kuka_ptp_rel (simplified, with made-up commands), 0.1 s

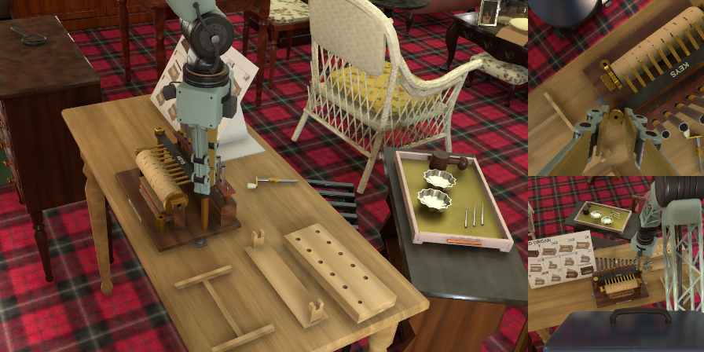R joints 8 39 113 0 29 -144, 729 -98 931, 0 0 -100, 70 72 0, 25. Torso joints 154. Camera 295 -1013 1648, 44 69 -57, 86 -50 7

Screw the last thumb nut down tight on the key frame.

PTP_REL {A1 0.00, A2 0.00, A3 0.01, A4 -0.01, A5 -0.02, A6 8.70}
GRIP(19.0)
